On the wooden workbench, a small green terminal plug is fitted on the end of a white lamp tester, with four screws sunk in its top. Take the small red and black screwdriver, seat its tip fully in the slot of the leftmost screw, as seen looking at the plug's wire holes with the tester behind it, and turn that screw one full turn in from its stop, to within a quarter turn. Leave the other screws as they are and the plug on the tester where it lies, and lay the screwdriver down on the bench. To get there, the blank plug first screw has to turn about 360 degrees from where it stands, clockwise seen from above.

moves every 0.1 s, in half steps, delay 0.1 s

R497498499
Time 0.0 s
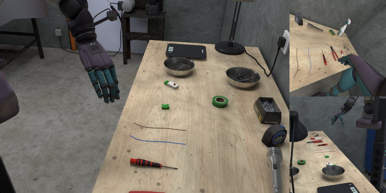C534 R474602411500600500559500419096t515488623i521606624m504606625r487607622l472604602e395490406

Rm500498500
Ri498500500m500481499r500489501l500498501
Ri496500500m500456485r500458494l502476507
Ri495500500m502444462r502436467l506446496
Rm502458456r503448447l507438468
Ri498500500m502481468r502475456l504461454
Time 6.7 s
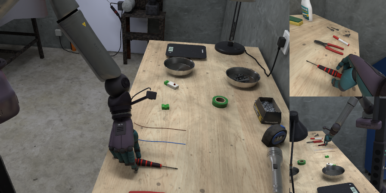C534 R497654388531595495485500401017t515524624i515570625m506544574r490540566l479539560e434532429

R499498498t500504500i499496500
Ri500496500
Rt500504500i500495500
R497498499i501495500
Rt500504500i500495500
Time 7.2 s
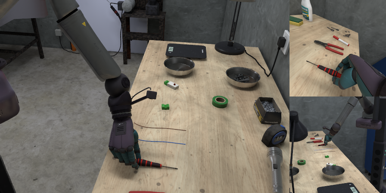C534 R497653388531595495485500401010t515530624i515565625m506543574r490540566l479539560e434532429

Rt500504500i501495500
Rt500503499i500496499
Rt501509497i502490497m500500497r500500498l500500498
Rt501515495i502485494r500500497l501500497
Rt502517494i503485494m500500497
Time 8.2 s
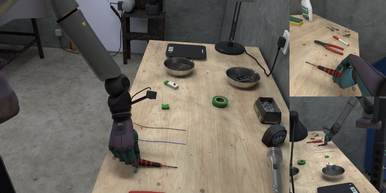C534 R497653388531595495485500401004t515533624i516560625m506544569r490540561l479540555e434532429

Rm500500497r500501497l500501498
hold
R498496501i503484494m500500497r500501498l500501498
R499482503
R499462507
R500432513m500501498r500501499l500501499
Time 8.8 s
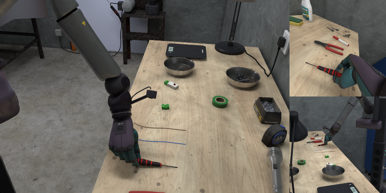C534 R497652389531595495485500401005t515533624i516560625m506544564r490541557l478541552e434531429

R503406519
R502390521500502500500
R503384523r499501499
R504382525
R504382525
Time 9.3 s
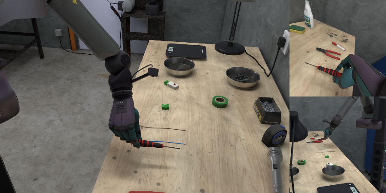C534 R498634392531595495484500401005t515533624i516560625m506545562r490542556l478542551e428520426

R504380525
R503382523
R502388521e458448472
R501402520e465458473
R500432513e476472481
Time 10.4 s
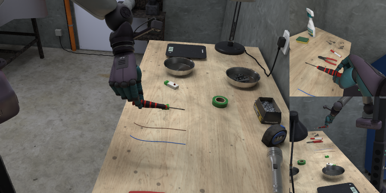C534 R499606398530595495484500401005t515533624i516560625m506545562r490542556l478542551e415504419

R499500503500496500500
R505502509501490502500
R512504523501480506500
R520506539500468509500t503517495r500501500
R527510556500454513500e515506490
R533512571500442518500e519508485
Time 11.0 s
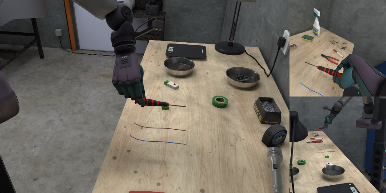C534 R501607402528596498495500400005t515533624i516560625m506545562r490543556l478542551e416504419

R537516584498430522500e527512483
R539518597495422525500e533518485
R541518612490414528500e539526489
R539520622484410531500e545534495
R537520632479404533500e550544501
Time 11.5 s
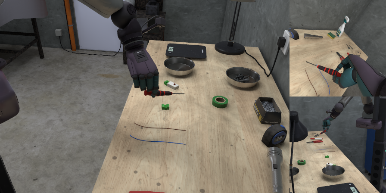C534 R508610420510599504542500409005t516533624i516560625m506545562r490543556l478542551e420507416

R534520638472400533500e552554509
R530520644465394532500e551564520
R528518652457390529500e547574534
R523514660447388523500e542582550
R520512668439384516500e533590564
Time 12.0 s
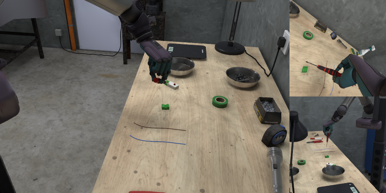C534 R514614447491598482590500456005t516533624i516560625m506545562r490543556l478542551e429517418

R516506677429380508500e521594575
R512500683424378497500e510594579
R509492681425382485500e501586574
R507486668432392474500e494572562
R504480649443404469500e494558548
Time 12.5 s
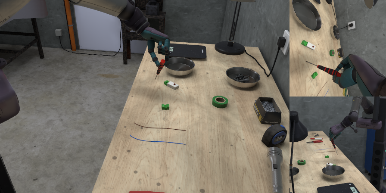C534 R519614479520579442594500533005t516533624i516560625m506545562r490543556l478542551e434533431

R503474631454416468500e497546533
R503472614461428469500e502540521
R505470597470440468500e505534513
R505470583476448472500e510532506
R505472570483458475500e510528502
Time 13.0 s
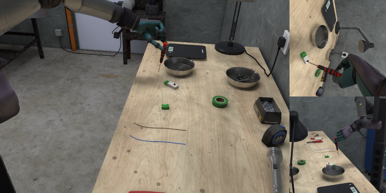C534 R522609503564552444566500575005t516533624i516560625m506545562r490543556l478542551e433542438

R504474554487466480500e512526498
R506476542491474482500e510522497
R504482529493480486500e510520497
R503486519e506516499
R500490509497492495500
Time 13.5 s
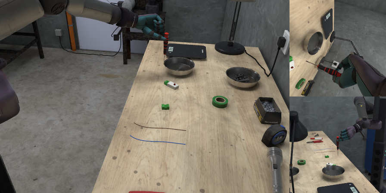C534 R524604514580539455549500587005t516533624i516560625m506545562r490543556l478542551e435546438

R499494503
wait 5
R498498496
hold
hold
R498512496
R498528496
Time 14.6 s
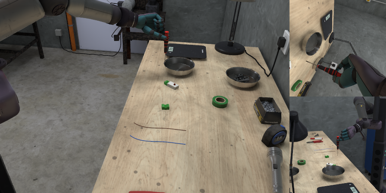C534 R524603515582537456547500588005t516533624i516560625m506545562r490543556l478542551e435546437

R498548496
R498558496
R498564496
R498564496
R498566496
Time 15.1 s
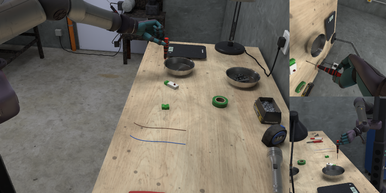C534 R524611514582537456547500588005t516533624i516560625m506545562r490543556l478542551e436551439

R498564496
R498556496
R498544496
R498526496
hold
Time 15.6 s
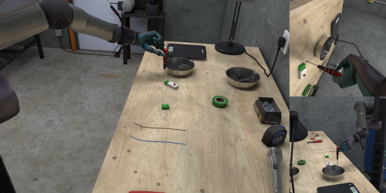C534 R524623514582537456547500588005t516533624i516560625m506545562r490543556l478542551e435558441

hold
hold
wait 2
R499500498
R499502498
hold
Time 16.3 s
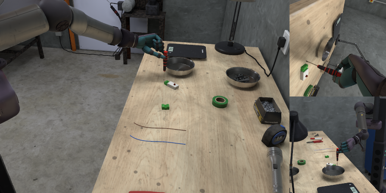C534 R524625514582537456547500588005t516533624i516560625m506545562r490543556l478542551e435560442

R498502496
R498502496
R498504496
hold
R499504498
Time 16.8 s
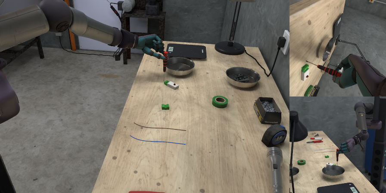C534 R524626514582537456547500588005t516533624i516560625m506545562r490543556l478542551e435560442

hold
R498506496
hold
R499498498
hold
hold
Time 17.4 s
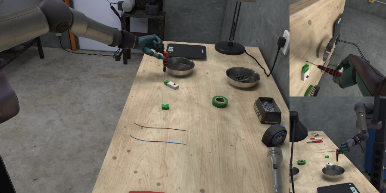C534 R524626514582537456547500588005t515533624i516560625m506545562r490543556l478542551e435561442

R496498497
hold
hold
R482500505500502500500
R465502516500504500500
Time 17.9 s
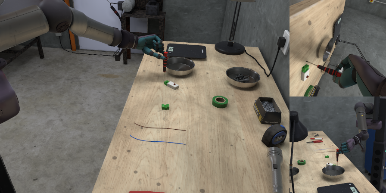C534 R524626514582537456547500588005t516533624i516560625m506545562r490543556l478542551e435560442

R444508531500506500500
R435514539501508502500
R443514534506510512500
R461510525515510524500
R484500513522512534500
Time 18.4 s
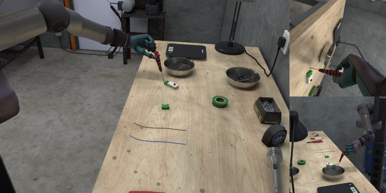C534 R514629520579540453551500586005t516533624i516560625m506545562r490543556l478542551e431562447

R497494508529512542500
R506490503531514547500
R509488500534514548500
R511488499534514548500
R511488499536514547500
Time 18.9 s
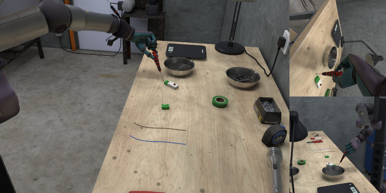C534 R513629522559568457559500581005t516533624i516560625m506545562r490543556l478542551e433562444

R511490499538514546500
R510492497538512546500
R509492495536512542500
R511492494532510535500
R514490488522508525500e514520484
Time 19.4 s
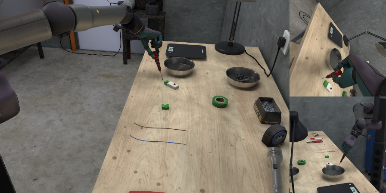C534 R514629523532590472565500576005t516533624i516560625m506545562r490543556l478542551e438563439

R519488481e511516483
R526486473
R527486470
R517484477
R510482484503500501500
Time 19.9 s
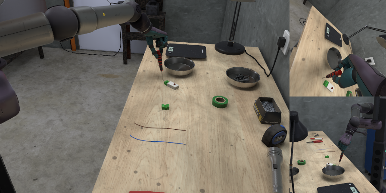C534 R519627520524594478567500574005t516533624i516560625m506545562r490543556l478542551e441564435

R504478491504500503500
R507476487508502507500
R518472479515502515500t500517494i502484495
R532470465523502522500
R541472458527504522500
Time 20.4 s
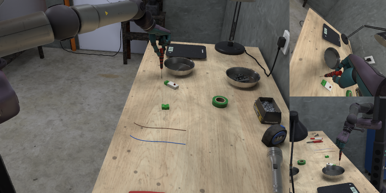C534 R521623518519596482568500573005t516533624i516561625m506545562r490543556l478542551e442563433

R540476456524504517500
R533486464518506509500
R522494473513506502500
R510500484
R502502490504504498500
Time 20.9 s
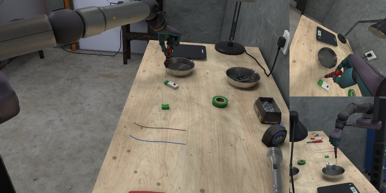C534 R528620512510599495570496571005t515534624i515561626m506545562r490543556l478542551e446563426

hold
hold
hold
hold
Rt502515495i503484494
Rt502513496i502486495
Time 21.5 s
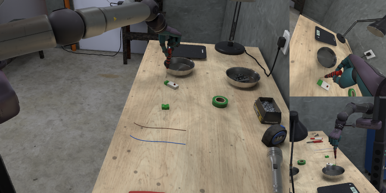C534 R528620511511599496571495570005t515534624i515561626m506545562r490543556l478542551e447563424

Rt502512496i502487496
Ri502488496
Rt501511496i502489496
Rt501511497
Rt501510497
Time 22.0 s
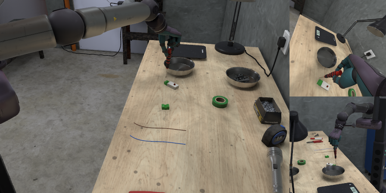C534 R528620511511599495571495570005t516533624i516561625m506545562r490543556l478542551e447563424

Ri501490497
hold
R497498490500500496500
R497500486498500492500
R495504482497500490500
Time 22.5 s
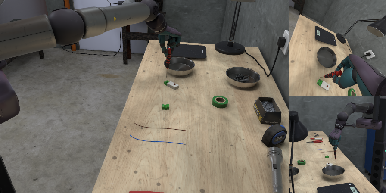C534 R528620511512599495571495570005t515533624i515561625m506545562r490543556l478542551e447563424

R494506485498500492500
hold
hold
R496500497
hold
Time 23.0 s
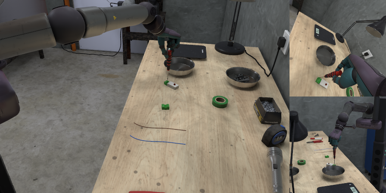C534 R528621509516599494571493570005t515533624i515561625m506545562r490543556l478542551e449560419

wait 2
R496500497
hold
R496502497
R496502497
R496504497
hold
R497504499
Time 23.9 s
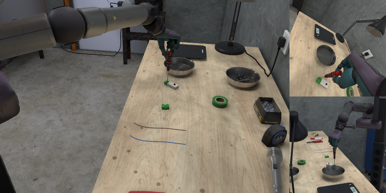C534 R528622508516599494571493570005t515533624i515561625m506545562r490543556l478542551e449560419

hold
R497504499
hold
R496504497
R497498499
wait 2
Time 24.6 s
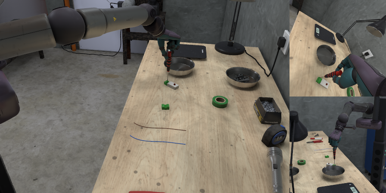C534 R528623508516599494571492570005t515533624i515561625m506545562r490543556l478542551e449561419

hold
R496498497
hold
Rt500511497i502489497
R496502497t501517494i503483494m500500501
R498504496t501519493i503481493
R500506496i503480492
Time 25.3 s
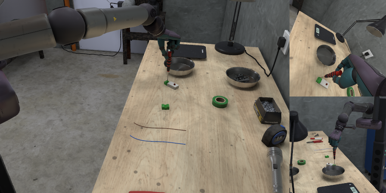C534 R528623508516599494571493570005t515533624i516561625m506545562r490543556l478542551e449561419

R500508496
R500508496
hold
R496508497501506502500
R496508500505514504500
